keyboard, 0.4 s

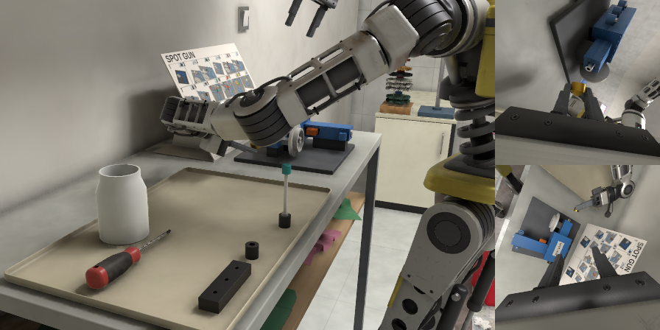R 132 57 1279, -40 90 -16, -86 -43 -28, 54. L 18 320 1143, 82 43 38, 36 -90 25, 25. Base. Camera 391, 0 31 95, 100 -1 0

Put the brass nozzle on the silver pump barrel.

L> d22 f8 w22 i15 e15 j1 x6
